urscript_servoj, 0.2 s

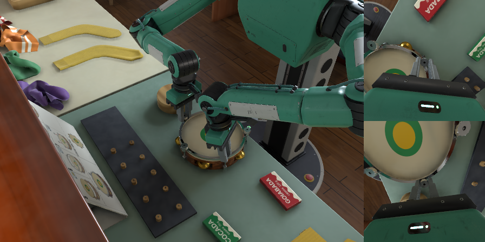R joints 61 18 -71 108 -115 105 165, 488 -5 70, 1 1 -100, 99 11 1, 23. L joints 101 38 -119 114 92 -78 -169, 488 204 72, -10 18 -98, 89 46 0, 21. Torso joints 592. Base. Camera 967 675 877, -40 -58 -71, -82 58 -1
servoj([1.0579, 0.3222, -1.2397, 1.8782, -2.0103, 1.8327, 2.8740]) # right
rq_move(201) # right
servoj([1.7696, 0.6693, -2.0786, 1.9922, 1.6028, -1.3662, -2.9577]) # left
rq_move(207) # left
set_torso([0.592])
set_base([0.000, 0.000, 0.0000])

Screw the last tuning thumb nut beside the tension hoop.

servoj([1.0583, 0.3218, -1.2394, 1.8770, -2.0092, 1.8335, 2.8737]) # right
rq_move(183) # right
servoj([1.7692, 0.6694, -2.0781, 1.9910, 1.6039, -1.3661, -2.9593]) # left
rq_move(176) # left
set_base([0.000, 0.000, 0.0002])
